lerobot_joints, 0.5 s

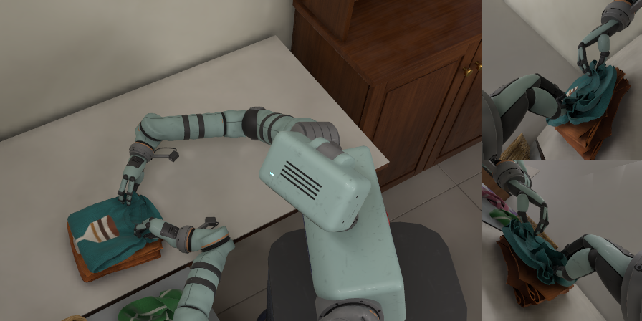R joints 30 52 -5 87 145 -70 -55, 556 -257 69, 27 63 -73, 29 67 68, 4, tips 13 30 104, 19 46 105, 3 47 106. L joints 86 14 -87 101 21 -105 132, 512 -154 73, 64 -22 -73, -69 24 -68, 1, tips 13 -32 104, 18 -46 105, 3 -47 104. Torso joints 148. Base. Camera 329 569 1331, -5 -60 -80, -100 7 1
{"right_j1.pos": 29.6, "right_j2.pos": 51.6, "right_j3.pos": -4.9, "right_j4.pos": 87.2, "right_j5.pos": 144.5, "right_j6.pos": -69.7, "right_j7.pos": -55.4, "right_grip.pos": 5, "right_thumb_x.pos": 12.9, "right_thumb_y.pos": 29.8, "right_thumb_z.pos": 104.1, "right_index_x.pos": 18.5, "right_index_y.pos": 45.6, "right_index_z.pos": 105.3, "right_middle_x.pos": 3.1, "right_middle_y.pos": 46.7, "right_middle_z.pos": 105.6, "left_j1.pos": 85.8, "left_j2.pos": 13.8, "left_j3.pos": -87.5, "left_j4.pos": 100.8, "left_j5.pos": 20.6, "left_j6.pos": -105.2, "left_j7.pos": 132.0, "left_grip.pos": 2, "left_thumb_x.pos": 13.1, "left_thumb_y.pos": -32.2, "left_thumb_z.pos": 104.0, "left_index_x.pos": 17.7, "left_index_y.pos": -45.7, "left_index_z.pos": 104.8, "left_middle_x.pos": 3.2, "left_middle_y.pos": -46.9, "left_middle_z.pos": 104.4, "t1.pos": 147.7, "forward.pos": 0.0, "left.pos": 0.0, "turn_left.pos": 0.0}

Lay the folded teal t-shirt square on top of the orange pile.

{"right_j1.pos": 30.1, "right_j2.pos": 51.2, "right_j3.pos": -4.6, "right_j4.pos": 84.1, "right_j5.pos": 146.0, "right_j6.pos": -72.3, "right_j7.pos": -56.7, "right_grip.pos": 0, "right_thumb_x.pos": 13.8, "right_thumb_y.pos": 41.7, "right_thumb_z.pos": 100.1, "right_index_x.pos": 16.7, "right_index_y.pos": 37.2, "right_index_z.pos": 102.4, "right_middle_x.pos": 3.4, "right_middle_y.pos": 41.9, "right_middle_z.pos": 103.4, "left_j1.pos": 85.1, "left_j2.pos": 14.1, "left_j3.pos": -88.0, "left_j4.pos": 100.9, "left_j5.pos": 19.7, "left_j6.pos": -105.0, "left_j7.pos": 132.2, "left_grip.pos": 0, "left_thumb_x.pos": 14.0, "left_thumb_y.pos": -43.0, "left_thumb_z.pos": 100.1, "left_index_x.pos": 16.8, "left_index_y.pos": -39.0, "left_index_z.pos": 102.7, "left_middle_x.pos": 3.3, "left_middle_y.pos": -44.7, "left_middle_z.pos": 103.5, "t1.pos": 147.6, "forward.pos": 0.0, "left.pos": 0.0, "turn_left.pos": 0.0}
